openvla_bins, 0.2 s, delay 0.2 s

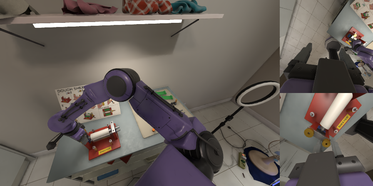R -330 273 538, 0 74 67, 93 25 -27, 34. L -559 126 224, 0 74 67, 74 -45 50, 94. Base. Head -42 42. Camera 718, 0 -74 -67

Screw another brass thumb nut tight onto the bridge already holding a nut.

128 128 128 128 65 72 91 128 128 128 128 128 128 255 128 128 128 128 128
